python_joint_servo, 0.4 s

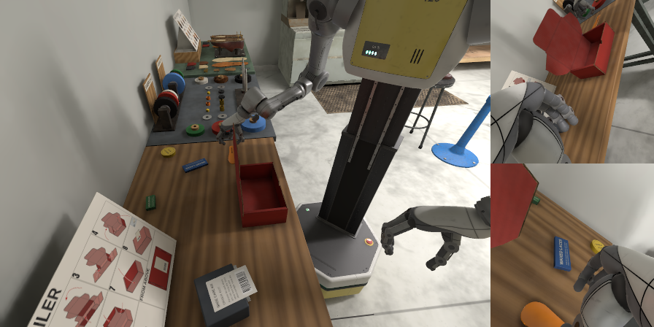R joints -34 14 5 121 -9 -60 49, 286 -490 79, 4 2 -100, 68 -74 1, 29, tips 14 19 123, 17 82 124, 6 47 81, -10 43 71. L joints 12 37 -15 126 63 -83 -48, 519 218 243, 26 1 -96, -6 100 0, 59, tips 12 -13 134, 25 -88 135, 7 -88 136, -12 -89 131. Torso joints 924. Base. Camera 925 111 715, -59 -48 -65, -62 79 -2
right.servo_j([-0.590, 0.237, 0.090, 2.110, -0.150, -1.045, 0.847])
right.gripper.move(0.029)
right.move_thumb(0.014, 0.019, 0.123)
right.move_index(0.017, 0.082, 0.124)
right.move_middle(0.006, 0.047, 0.081)
right.move_ring(-0.010, 0.043, 0.071)
left.servo_j([0.218, 0.647, -0.255, 2.195, 1.106, -1.455, -0.837])
left.gripper.move(0.059)
left.move_thumb(0.012, -0.013, 0.134)
left.move_index(0.025, -0.088, 0.135)
left.move_middle(0.007, -0.088, 0.136)
left.move_ring(-0.012, -0.089, 0.131)
torso.move(0.924)
base.move(0.000, 0.000, 0.000)

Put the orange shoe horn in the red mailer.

right.servo_j([-0.580, 0.227, 0.071, 2.028, -0.192, -0.976, 0.884])
right.move_thumb(0.014, 0.019, 0.122)
right.move_index(0.016, 0.082, 0.124)
left.servo_j([0.219, 0.647, -0.255, 2.195, 1.107, -1.455, -0.837])
left.gripper.move(0.060)
left.move_index(0.025, -0.089, 0.135)
